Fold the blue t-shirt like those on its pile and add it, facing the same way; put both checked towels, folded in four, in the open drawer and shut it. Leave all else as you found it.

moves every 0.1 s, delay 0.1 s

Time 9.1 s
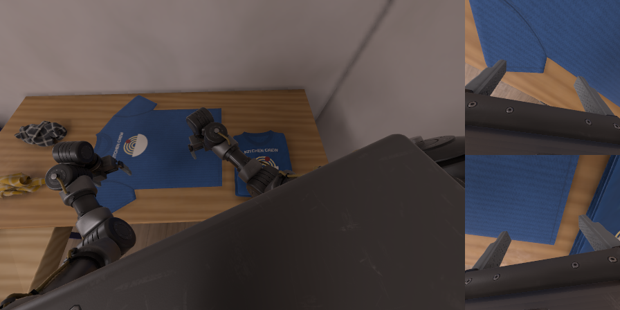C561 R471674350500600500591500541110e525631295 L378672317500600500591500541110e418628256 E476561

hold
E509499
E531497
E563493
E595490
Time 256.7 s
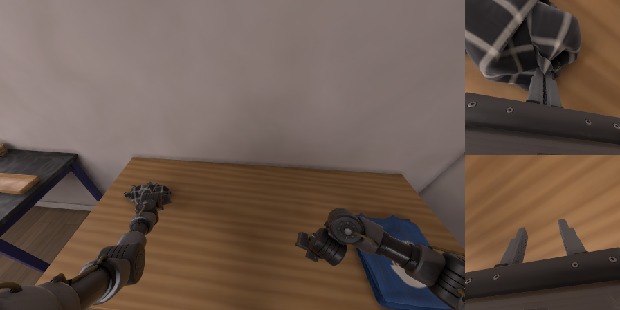C541 R570680321509593537590508458051e621611273 L404708392487582555596498526002e424633291 E507541

L506488490500504501500
L507484487500504501500
L507483488500504501500
L507483490500504501500
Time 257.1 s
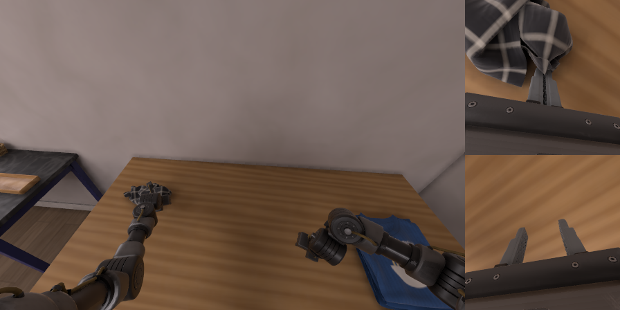C541 R570680322509593537590508458051e621611274 L407702387489582556598499521002e424638282 E507541

L507483492500505501500
L508482494500504502500
L508481494501504504500
L509479494501504505500
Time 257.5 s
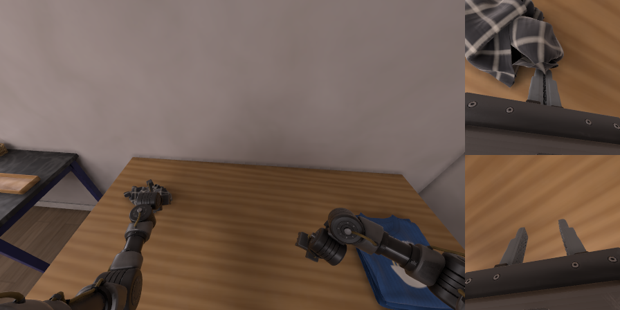C541 R570680321509593537590508458051e621611273 L411694384489581557599503515002e425641275 E507541

L509479493501503504500
L509477495501503504500
L509477496501504505500
L510476497501504505500
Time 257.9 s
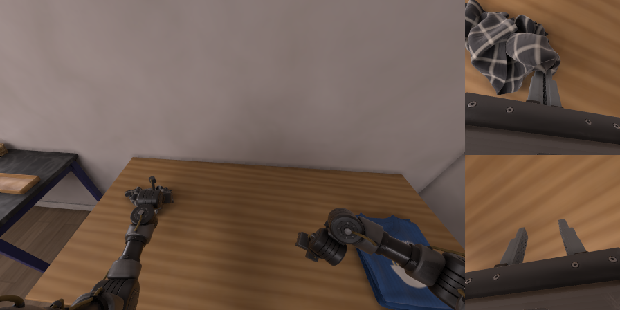C541 R570680321509593537590508458051e621611273 L415683381486580559599510509002e423642271 E507541

L510477497501504504500
L506486498
L502495499
hold
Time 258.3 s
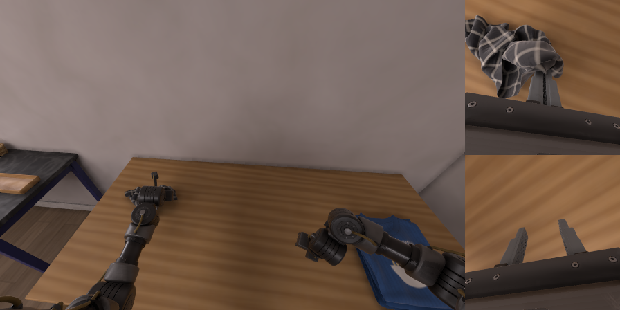C541 R570680321509593537590508458051e621611273 L417678380486579560599513506002e421642270 E507541

hold
hold
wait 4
L504487501
L509473501502500499500
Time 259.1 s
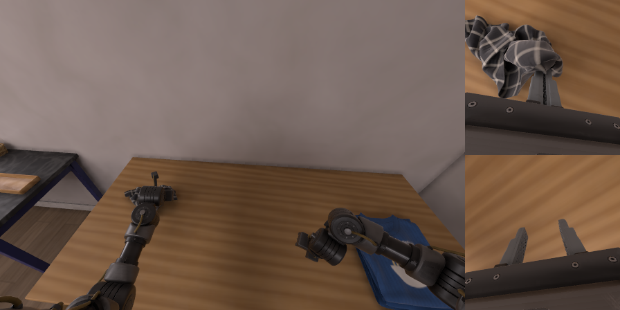C541 R570680321509593537590508458051e621611273 L418676380486579560599512507002e421642270 E507541

L512468501502500498500
L513468500502501498500
L513468501502501498500
L514469501502500498500
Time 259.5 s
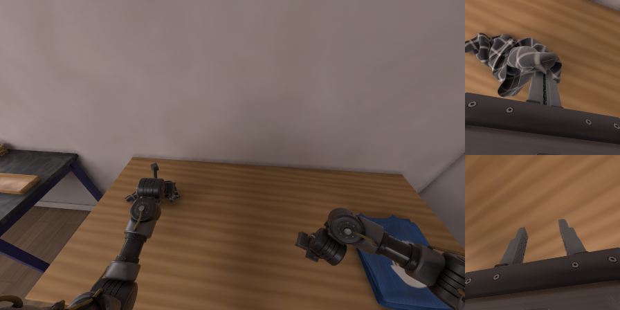C541 R570680321509593537590508458051e621611273 L423662381489577563599509506002e422642272 E507541

L514469502502500498500
L514468502502501498500
L515468501502501498500
L517467501503501498500
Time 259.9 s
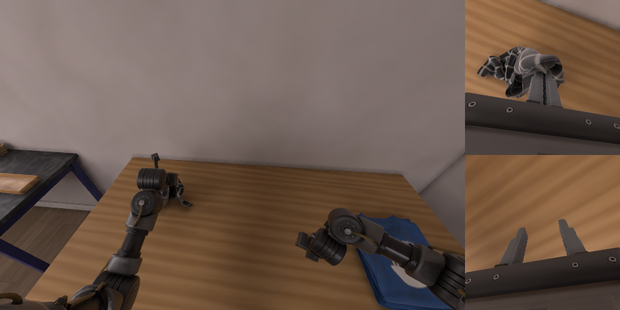C541 R570680321509593537590508458051e621611273 L430648381492575565600506506002e422640277 E507541

L517466502505502499500
L517466503507503499500
L518466503508504499500
L520465503509505500500
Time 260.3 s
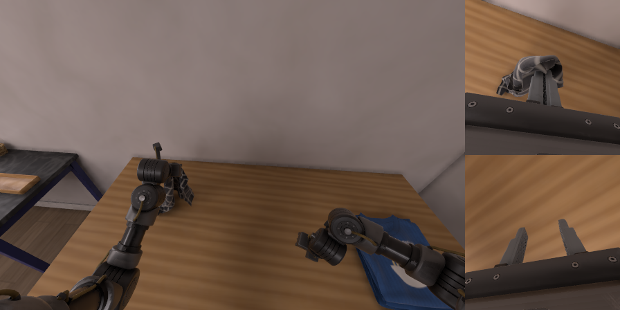C541 R570680321509593537590508458051e621611273 L439631383496568573600504502002e422638281 E507541

L520464504509504500500
L521464504508504499500
L522465503508505499500
L523466502508505499500
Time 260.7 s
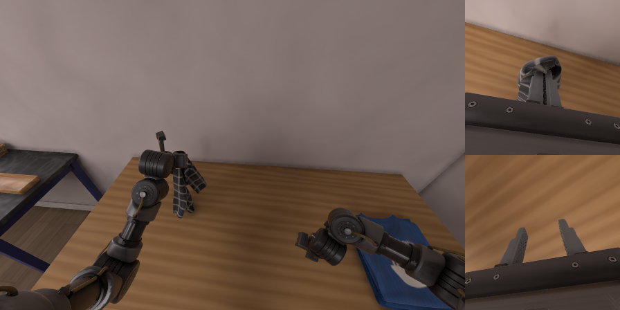C541 R570680321509593537590508458051e621611273 L448615384502558582600503496002e420635287 E507541

L523467502508504499500
L523469502508504500500
L523470502508505499500
L524471501508506498500
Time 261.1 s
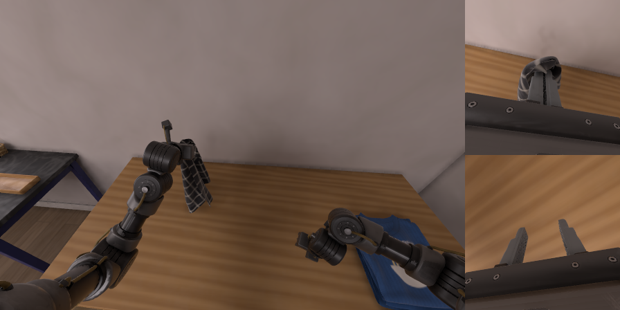C541 R570680321509593537590508458051e621611273 L457603385507549587600503491002e419630294 E507541

L527472500508505498500
L527473500507505498500
L526474500507506498500
L528475500507506498500
